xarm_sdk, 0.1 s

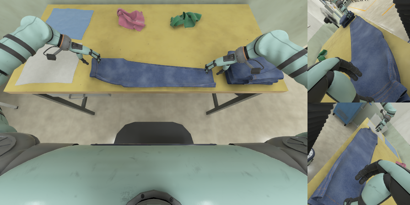R 445 -308 869, 0 1 -100, 19 98 1, 42, tips 13 12 104, 18 66 105, 4 67 105. L 511 330 868, 0 0 -100, -19 98 0, 47, tips 13 -9 104, 18 -69 105, 3 -69 105. Base. Head 0 63. Camera 125 0 1325, 32 0 -95, 0 -100 0
right.set_servo_cartesian([444.9, -307.6, 868.6, 179.7, -0.1, 168.8])
right.set_gripper_position(444)
right.move_thumb(12.6, 11.9, 104.4)
right.move_index(17.6, 66.4, 105.1)
right.move_middle(3.5, 66.7, 105.1)
left.set_servo_cartesian([511.1, 329.8, 868.1, -179.8, -0.3, -168.8])
left.set_gripper_position(499)
left.move_thumb(12.7, -9.3, 104.2)
left.move_index(17.8, -69.1, 105.2)
left.move_middle(3.5, -69.3, 104.8)
base.move(0.0, 0.0, 0.0)
head.move(-0.1, 63.0)

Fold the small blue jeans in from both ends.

right.set_servo_cartesian([445.9, -320.0, 862.0, 180.0, -0.2, 175.0])
right.set_gripper_position(448)
right.move_thumb(12.7, 11.9, 104.4)
right.move_index(17.6, 67.0, 105.1)
right.move_middle(3.6, 67.0, 105.0)
left.set_servo_cartesian([518.1, 344.5, 862.4, -180.0, -0.1, -175.1])
left.set_gripper_position(501)
left.move_thumb(12.8, -9.3, 104.2)
left.move_index(17.8, -69.3, 105.2)
left.move_middle(3.5, -69.8, 104.7)
head.move(-0.1, 62.9)
